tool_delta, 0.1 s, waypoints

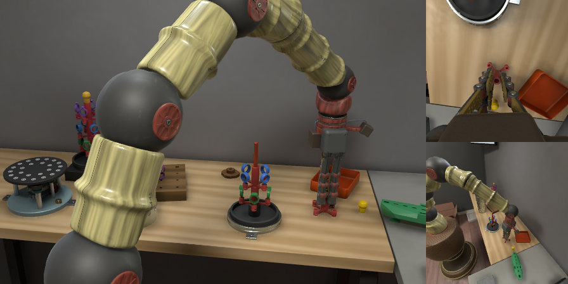R 265 559 1033, 0 100 0, -6 0 100, 16. Base. Camera 606, 0 38 92, 100 0 0

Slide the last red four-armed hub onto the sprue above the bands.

R534495420500500521494 B500500500
